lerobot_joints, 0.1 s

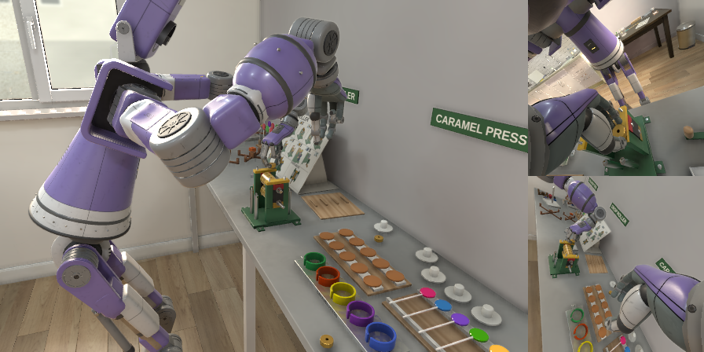R joints 86 82 -33 106 105 -86 -14, 422 -349 394, 1 0 -100, 76 64 0, 37, tips 15 21 124, 23 73 125, 6 73 125, -10 40 66. L joints 110 21 -102 58 126 -101 -125, 493 112 179, 0 0 -100, 95 32 0, 23, tips 16 -27 125, 24 -66 125, 6 -65 125, -10 -43 56. Torso joints 471. Base. Camera 29 -1044 592, 33 88 -35, 94 -35 1
{"right_j1.pos": 85.7, "right_j2.pos": 81.8, "right_j3.pos": -33.1, "right_j4.pos": 105.8, "right_j5.pos": 105.2, "right_j6.pos": -85.5, "right_j7.pos": -14.1, "right_grip.pos": 39, "right_thumb_x.pos": 14.6, "right_thumb_y.pos": 20.9, "right_thumb_z.pos": 124.3, "right_index_x.pos": 23.5, "right_index_y.pos": 73.2, "right_index_z.pos": 125.3, "right_middle_x.pos": 5.8, "right_middle_y.pos": 73.0, "right_middle_z.pos": 124.8, "right_ring_x.pos": -9.8, "right_ring_y.pos": 40.3, "right_ring_z.pos": 66.0, "left_j1.pos": 109.8, "left_j2.pos": 20.7, "left_j3.pos": -102.4, "left_j4.pos": 57.5, "left_j5.pos": 126.2, "left_j6.pos": -100.6, "left_j7.pos": -125.2, "left_grip.pos": 24, "left_thumb_x.pos": 15.9, "left_thumb_y.pos": -27.1, "left_thumb_z.pos": 124.6, "left_index_x.pos": 23.7, "left_index_y.pos": -65.7, "left_index_z.pos": 125.1, "left_middle_x.pos": 5.6, "left_middle_y.pos": -65.4, "left_middle_z.pos": 125.2, "left_ring_x.pos": -9.9, "left_ring_y.pos": -43.3, "left_ring_z.pos": 55.9, "t1.pos": 471.4, "forward.pos": 0.0, "left.pos": 0.0, "turn_left.pos": 0.0}

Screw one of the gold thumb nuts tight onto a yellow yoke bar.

{"right_j1.pos": 85.7, "right_j2.pos": 81.8, "right_j3.pos": -33.1, "right_j4.pos": 106.0, "right_j5.pos": 105.2, "right_j6.pos": -85.6, "right_j7.pos": -13.9, "right_grip.pos": 39, "right_thumb_x.pos": 14.7, "right_thumb_y.pos": 21.2, "right_thumb_z.pos": 124.3, "right_index_x.pos": 23.4, "right_index_y.pos": 72.5, "right_index_z.pos": 125.2, "right_middle_x.pos": 5.8, "right_middle_y.pos": 73.5, "right_middle_z.pos": 124.9, "right_ring_x.pos": -9.8, "right_ring_y.pos": 40.2, "right_ring_z.pos": 65.8, "left_j1.pos": 109.9, "left_j2.pos": 28.0, "left_j3.pos": -100.2, "left_j4.pos": 65.1, "left_j5.pos": 129.4, "left_j6.pos": -90.6, "left_j7.pos": -107.6, "left_grip.pos": 29, "left_thumb_x.pos": 15.9, "left_thumb_y.pos": -24.6, "left_thumb_z.pos": 124.1, "left_index_x.pos": 23.7, "left_index_y.pos": -69.3, "left_index_z.pos": 125.1, "left_middle_x.pos": 5.6, "left_middle_y.pos": -69.5, "left_middle_z.pos": 125.2, "left_ring_x.pos": -9.9, "left_ring_y.pos": -42.8, "left_ring_z.pos": 57.5, "t1.pos": 471.2, "forward.pos": 0.0, "left.pos": 0.0, "turn_left.pos": 0.0}
